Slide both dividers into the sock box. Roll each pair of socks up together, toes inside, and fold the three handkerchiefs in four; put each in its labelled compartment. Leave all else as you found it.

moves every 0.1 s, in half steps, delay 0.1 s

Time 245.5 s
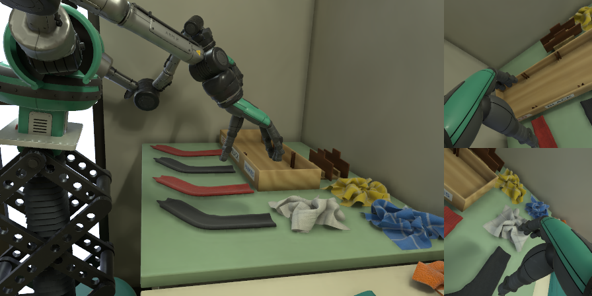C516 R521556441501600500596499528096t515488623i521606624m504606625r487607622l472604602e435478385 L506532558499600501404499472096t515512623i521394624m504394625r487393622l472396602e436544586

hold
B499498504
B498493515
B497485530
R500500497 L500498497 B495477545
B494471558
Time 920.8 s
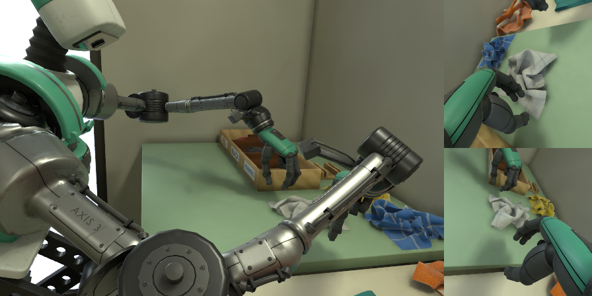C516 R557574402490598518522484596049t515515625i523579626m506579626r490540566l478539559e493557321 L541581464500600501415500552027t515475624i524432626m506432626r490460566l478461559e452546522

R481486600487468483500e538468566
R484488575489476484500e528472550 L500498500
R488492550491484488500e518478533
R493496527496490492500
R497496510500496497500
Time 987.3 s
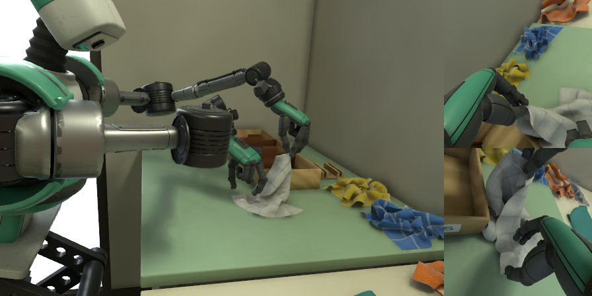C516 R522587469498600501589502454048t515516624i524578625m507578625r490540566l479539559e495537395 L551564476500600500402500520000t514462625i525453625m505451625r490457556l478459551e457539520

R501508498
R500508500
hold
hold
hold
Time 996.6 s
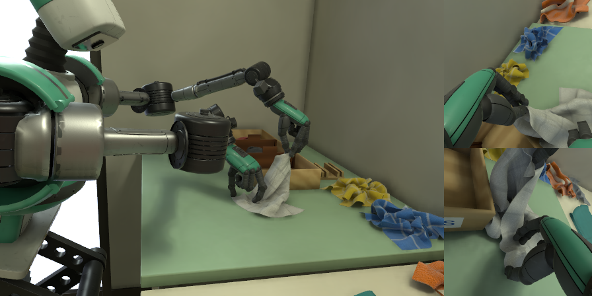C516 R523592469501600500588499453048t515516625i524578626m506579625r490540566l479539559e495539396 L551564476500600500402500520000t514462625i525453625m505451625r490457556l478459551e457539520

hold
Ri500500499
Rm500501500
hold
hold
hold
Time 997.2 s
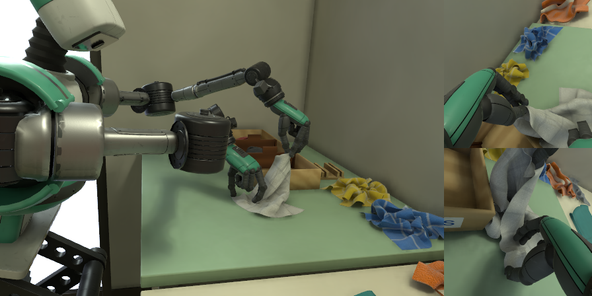C516 R523592469501600500589499453048t515515624i523578625m506579625r490540566l479539559e495539396 L551564476500600500402500520000t514462625i525453625m505451625r490457556l478459551e457539520

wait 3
Rt501500500
Rt501503500i500499501m500499500
Rt501510499i500496500m500495499r500501498l500500499
Rt501517497i500492499m500492498r500500497l501500497
R500508500t501518497i499491499m500492498r500500497
Rt501513497i499492499m500493499r500500497l501501497
Rt500504500i500494500m500496500r500500497
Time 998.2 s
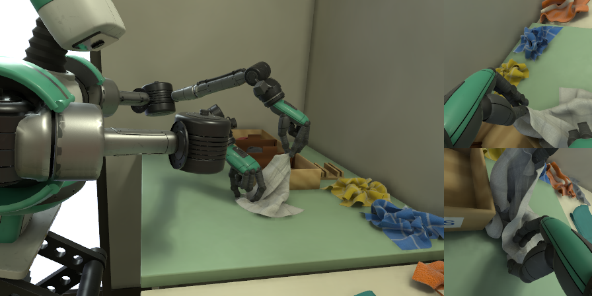C516 R523592469501600500588499453027t516530622i523573624m506571623r490540563l479539557e495539396 L551564476500600500402500520000t514462625i525453625m505451625r490457556l478459551e457539520

R497508500t500500501r500500497l500500498
Rt499497502m500499501r500500497l500500498
Rt499497501l500500498
Rt500497501r500501499l500501499
Rr500502500
Rt500497501l500501501
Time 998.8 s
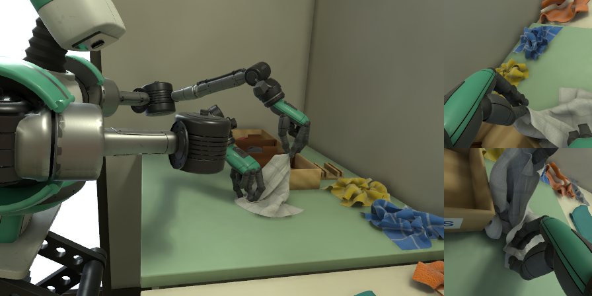C516 R523592469502600500588498453020t516533623i523568624m506567624r490541559l479540553e495539396 L551564476500600500402500520000t514462625i525453625m505451625r490457556l478459551e457539520

Rt500502500i500496500m500497500r500501501l500500501
Rt500507498i499493499m500495499r499500500
Rt501510498i499492499m500494499r500500498l500500499
Rt501507498l500501498
Rt500501500i500496500r500501498
Rt499496502i500498501m500500501r500501498l500501498
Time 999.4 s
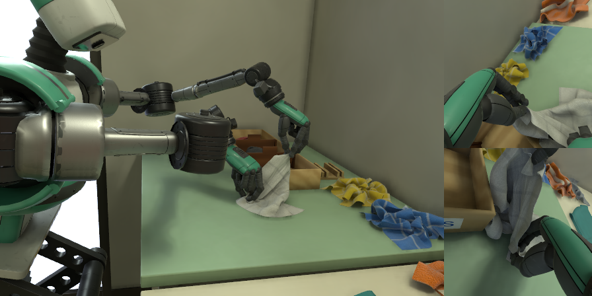C516 R523592469502600500588498453006t516541621i523563624m506561623r490542558l478541552e495539396 L551564476500600500402500520000t514462625i525453625m505451625r490457556l478459551e457539520

Rt499494502i500499501m500501501r500501499l501500500
Rt499495502r500500501
Rr500499503l501499502
Rt500497501r500499504l500499503
Rt500499500r500499503l500499503
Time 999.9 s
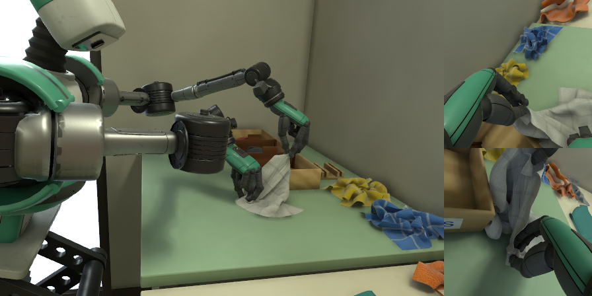C516 R523592469502600500588498453011t515536623i523562625m506562624r490542559l479541553e495539396 L551564476500600500402500520000t514462625i525453625m505451625r490457556l478459551e457539520

hold
R497508500t500502500i500498500m500499500
Rt501507498i500495499m500496499
Rt501513496i499492498m500494498r500501498l500501498
Rm500494498r500500497
Ri499494498r500500497
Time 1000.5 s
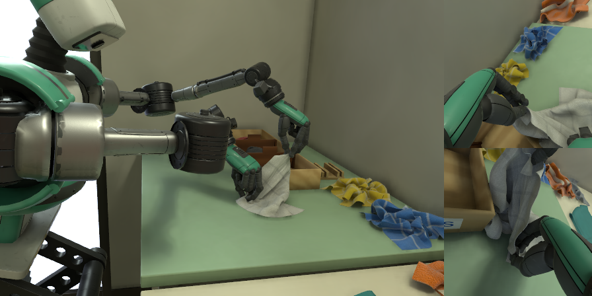C516 R523592469502600500588498453003t516541622i524560625m506559623r490542560l478540555e495539396 L551564476500600500402500520000t514462625i525453625m505451625r490457556l478459551e457539520

Rt501507498m500496499r499501497l500501498
Ri499494499
hold
Rt501508497i499493498m499495498l500500499
Ri499493498m499494498
Rt501509497
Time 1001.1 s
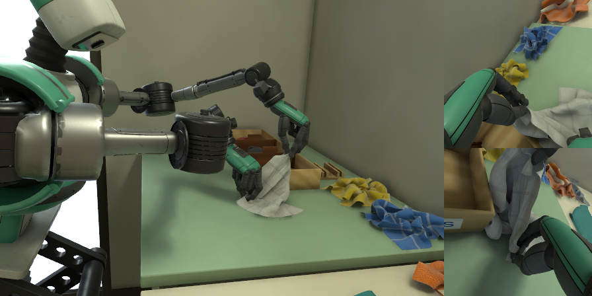C516 R523592469502600500588499453000t516543622i524558625m506557624r490543556l478542551e495539396 L551564476500600500402500520000t514462625i525453625m505451625r490457556l478459551e457539520

hold
Ri499493498
Ri499492498
Rm500494498
Rt501510496
hold
Ri498492497
R496504499 L502496501
R496498499 L502494501
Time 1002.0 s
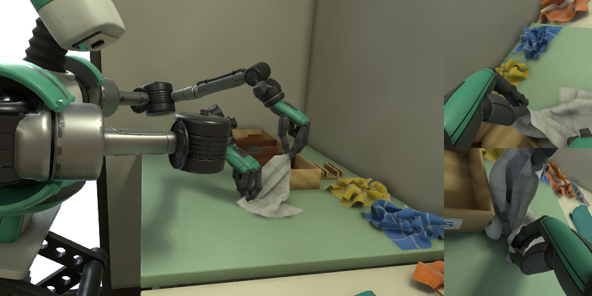C516 R523592469502600500588499453000t516542622i524558625m506557624r490543556l478542551e495539396 L551564476500600500402500520000t514462625i525453625m505451625r490457556l478459551e457539520

R497492498 L500492500
R500486497 L498492499
R502478487500496500500t501511496 L498488499
R502472474500490500500 L498484499
R503468462500484503500 L497480498500498500500
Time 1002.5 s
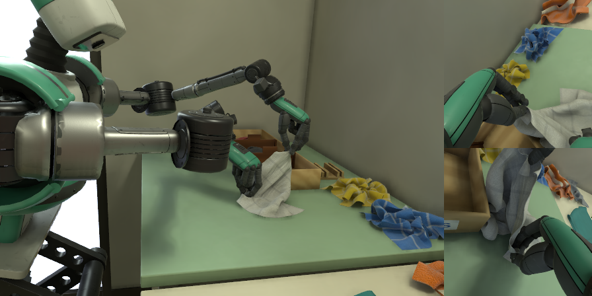C516 R523588467501600500589499455000t516542622i524558625m506556624r490543556l478542551e496538394 L551561476500600500402500520000t514462625i525453625m505451625r490457556l478459551e457539520

R503466460500482503500e530476445 L495478496
R503466460499484502500e526462447 L494476498500498500500
R501466458499484502500e524460448 L496476499
R504466461499482502500e519470447 L494476498500498500500
R511462466500482503500e517476450 L491476496500496500500
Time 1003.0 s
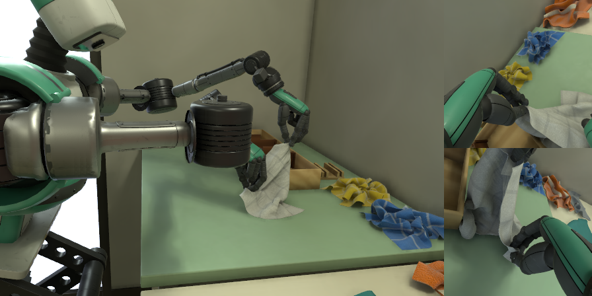C516 R523580457500600500595500469000t516542622i524558625m506556624r490543556l478542551e503531381 L550556476500600500402500519000t514462625i525453625m505451625r490457556l478459551e458537520

R517458467499482502500 L488474493500494500500
R517458467499482502500 L486476495500494500500
R517454467500482500500 L486474495500496500500
R515456466500482500500 L485474494500496500500
R515456466500482500500 L485474494502494501500
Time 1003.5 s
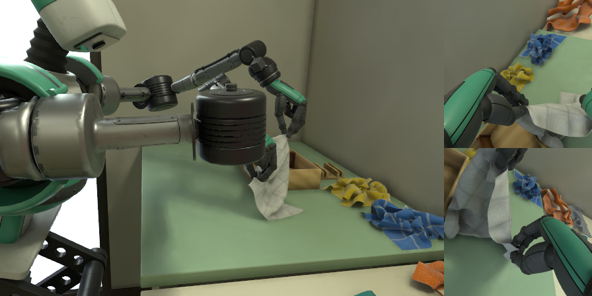C516 R527570449499600500599500484000t516542622i524558625m506556624r490543556l478542551e506526369 L547550474500600500401500515000t514462625i525453625m505451625r490457556l478459551e458535521

R515458469500482500500 L486474495500494500500
R517458467500482500500 L488474493500496500500
R517456467500480500500 L486474495500496500500
R517456467500480500500 L486474495502494501500
R517458467500482500500e496480455 L486474495
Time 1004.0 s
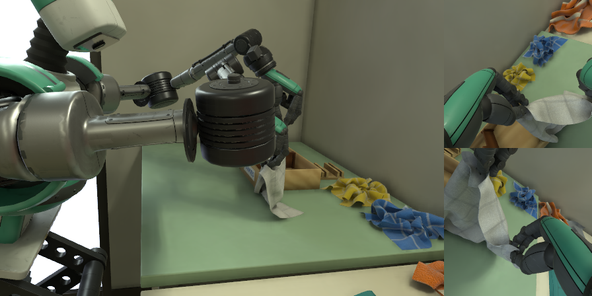C516 R531559441500600499600500501000t516542622i524558625m506556624r490543556l478542551e507522357 L544544473500600500401500510000t514462625i525453625m505451625r490457556l478459551e458532521

R517458467500482500500 L486476492500496500500
R517456467500482500500 L486474492500496500500
R515456469499482502500 L485476494500494500500
R519454471500480500500 L485474494500492500500
R520454473500480500500 L482474491499492502500
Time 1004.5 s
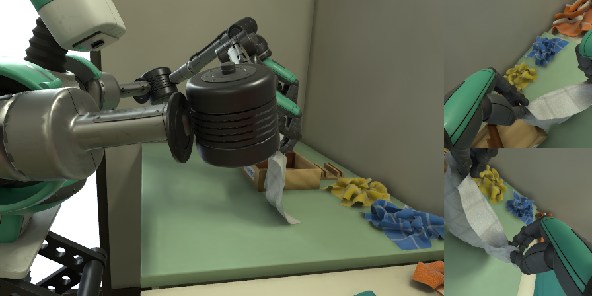C516 R535548433500600499599501516000t516542622i524558625m506556624r490543556l478542551e506518346 L541537471500600500400500506000t514462625i525453625m505451625r490457556l478459551e458529520

R521456475500480500500 L480474490500492500500
R521454475502480501500m500494498 L480474490500492500500
R521456475500480500500 L480474493500492500500
R519454474500480500500 L482474491500492500500
R521454475500480500500i499491497m499495497 L482474491500492500500e502480497
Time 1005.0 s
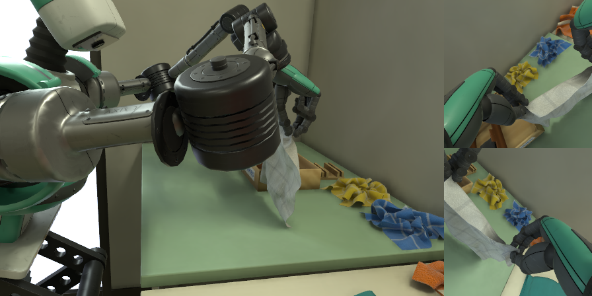C516 R540537426500600499594500534000t516542623i524558625m507555624r490543556l478542551e504516339 L536531469500600500400500499000t514462625i525453625m505451625r490457556l478459551e458526520

R521454475500480500500e493486480 L482474491502492501500e500480497
R522456474500480500500 L482474494500492503500
R515464479500486500500 L486480495500494500500
L491490498
hold
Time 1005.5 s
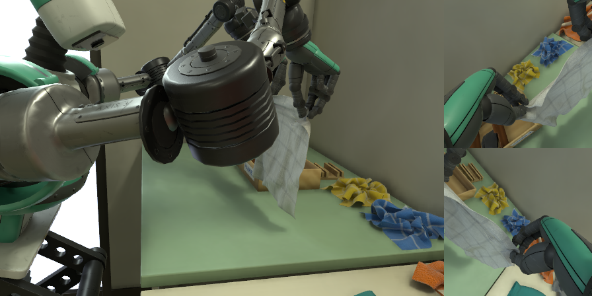C516 R545527421500600499588501548000t517542623i525557625m506555624r490543556l478542551e503514335 L532526467500600500400500493000t514461625i525452625m505451625r490457556l478459551e459522519

R501500498500500500500
hold
hold
hold
hold
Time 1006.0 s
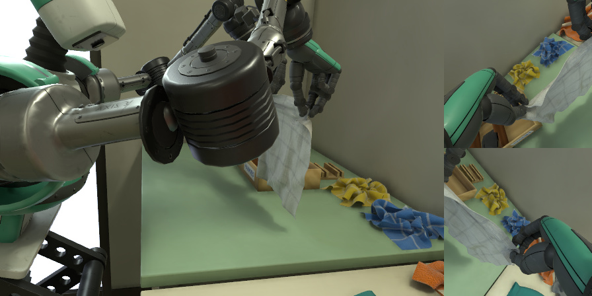C516 R545527421500600499588500548000t517542623i525557625m506555624r490543556l478542551e502514335 L532525467500600500400500492000t514461625i525452625m505451625r490457556l478459551e459522519

hold
hold
hold
hold
hold
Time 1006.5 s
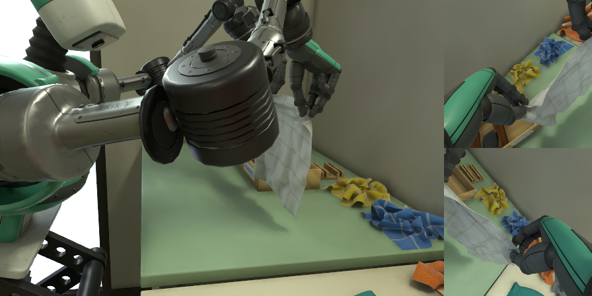C516 R545527421500600499588500548000t517542623i525557625m506555624r490543556l478542551e502514335 L532525467500600500400500492000t514461625i525452625m505451625r490457556l478459551e459522519

hold
hold
hold
hold
hold
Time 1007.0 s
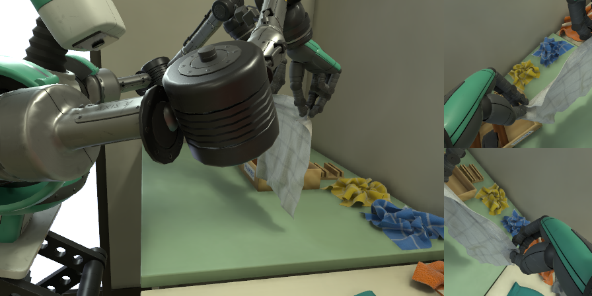C516 R545527421500600499588500548000t517542623i525557625m506555624r490543556l478542551e502514335 L532525467500600500400500492000t514461625i525452625m505451625r490457556l478459551e459522519

hold
hold
hold
hold
hold
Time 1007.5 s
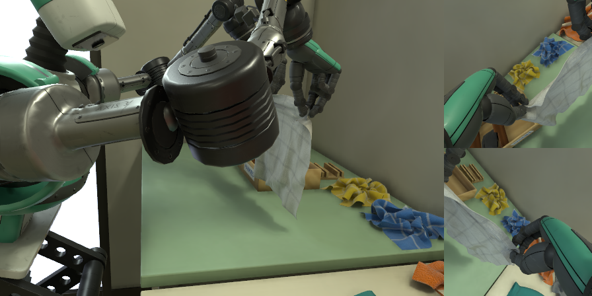C516 R545527421500600499588500548000t517542623i525557625m506555624r490543556l478542551e502514335 L532525467500600500400500492000t514461625i525452625m505451625r490457556l478459551e459522519

hold
hold
hold
hold
hold
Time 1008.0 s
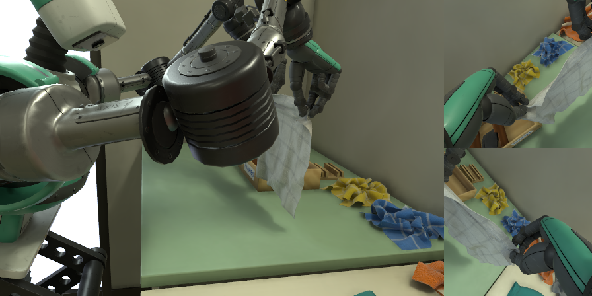C516 R545527421500600499588500548000t517542623i525557625m506555624r490543556l478542551e502514335 L532525467500600500400500492000t514461625i525452625m505451625r490457556l478459551e459522519

R507500498500502500500 L506506502
R514498498500504500500 L514510501500498500500
R520498500 L520514500
R520498500500504500500 L520514500502498501500
R519498501 L518514499502498501500
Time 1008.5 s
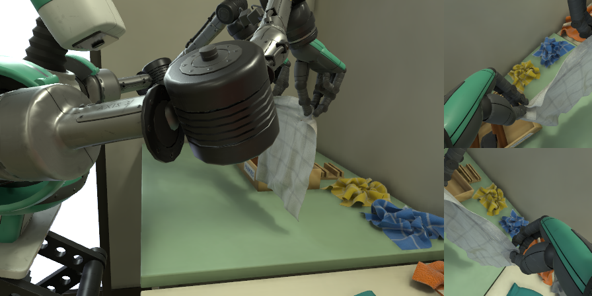C516 R548526421500600500588501547000t517542623i525557625m506555624r490543556l478542551e503514336 L535527467500600500400500491000t514461625i525452625m505451625r490457556l478459551e460523518

R519496501500504500500 L518512499
R519496501 L518512499500498500500
R517496500501504498500 L518514499
R517498500 L518514499500498500500
R517500500 L516514499
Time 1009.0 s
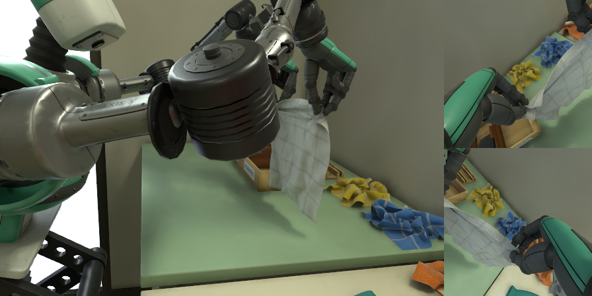C516 R552525421500600500589500545000t517542623i525557625m506554624r490543556l478542551e503513338 L539531466499600500401499490000t514461625i525452625m505451625r490457556l478459551e462524516

R510510500500502500500 L510520497
R501522498 L501528498
R495530496 L497532498
R495530496 L494530498
R495530496 L495530496
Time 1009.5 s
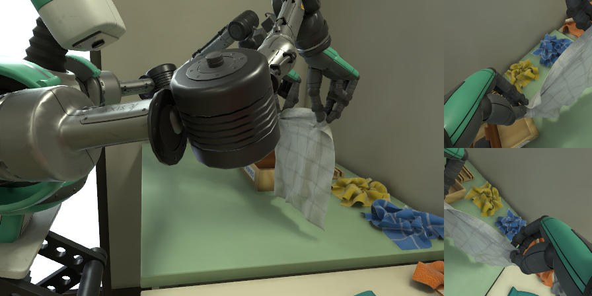C516 R554530421500600500590500544000t517542623i525557625m506554624r490543556l478542551e504515338 L541537466499600500401499489000t514461625i525452625m505451625r490457556l478459551e462526516

R494530495 L494530498
R483526493499500502500e498506486 L484526495499500502500
R472518491498500503500e496500482 L472518491500500503500e485504514
R466514489498500503500 L464516491499500504500
R463514490496500505500 L463514490499500504500
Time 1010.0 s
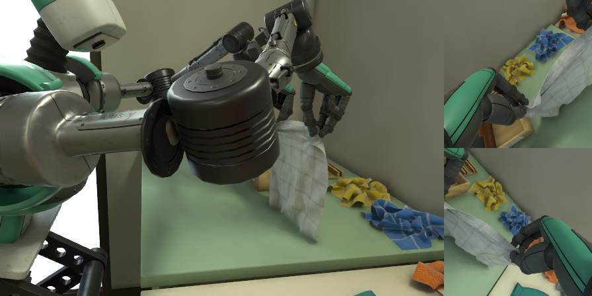C516 R550536420499600499590501544000t517542623i525557625m506554624r490543556l478542551e503518334 L537543464498600500401498489000t514461625i525452625m505451625r490457556l478459551e460530518

R464516488496500505500 L463518490500500507500
R466516489498500506500 L466518489
R466520489498500506500 L467520491500498507500
R467524488498502506500 L467524491500498507500
R467528491496502505500 L467528491500498507500
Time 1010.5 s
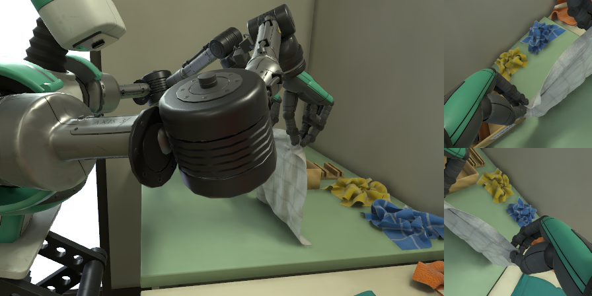C516 R541541417495600497590506543000t517542623i525557625m506554624r490543556l478542551e502520330 L528548462494600499401494488000t514461625i525452625m505451625r490457556l478459551e458531521

R467528491495502506500 L467530491500498507500
R467528491497502508500 L467528491498498506500
R468528489497502508500 L467528491498498506500
R468528489498502506500 L467528491500498507500
R467528491496504505500 L469528492500498507500
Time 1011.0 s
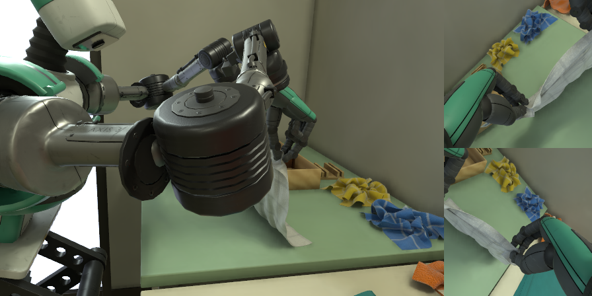C516 R532548415489599495590512541000t517542623i525557625m506554624r490543556l478542551e501523327 L520555459489599498402489487000t514461625i525452625m505451625r490457556l478459551e455534522

R470530490496504505500e496502489 L469530492500498507500
R472530491497502508500 L470532493500496507500e491506506
R472530491497502508500 L473532493498496509500e491504506
R472530491497502508500 L473532493498498509500
R472532491497502508500 L472534491498498509500
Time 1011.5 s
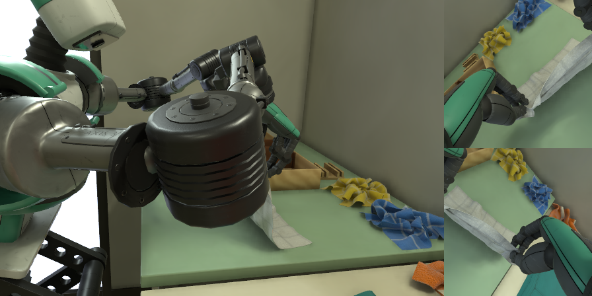C516 R525556413484598493591517539000t517542623i525557625m506554624r490543556l478542551e500524324 L512563457483598497403482484000t514461625i525452625m505451625r490457556l478459551e453536524

R474532491497502508500 L472532491500498507500
R474532491497502508500 L473530493500498507500
R474530491497502508500 L475530494500498507500
R482518494 L484520495
hold
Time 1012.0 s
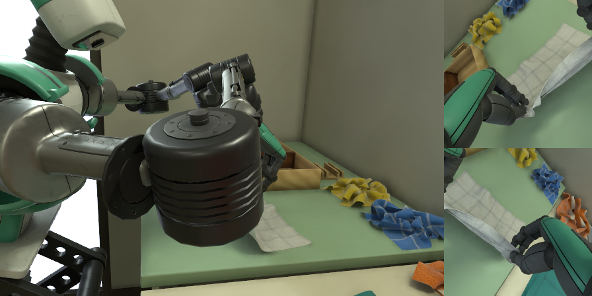C516 R518564411478597491590524537000t517542623i525557625m506554624r490543556l478542551e499527322 L505571455477597496404476482000t514461625i525452625m505451625r490457556l478459551e452539524

hold
hold
R510504503499502502500 L508502503499500504500
R521510505498502503500 L515506506498498506500
R527514507498502506500 L520510507498498506500
R526514509498502506500 L520510507498498506500
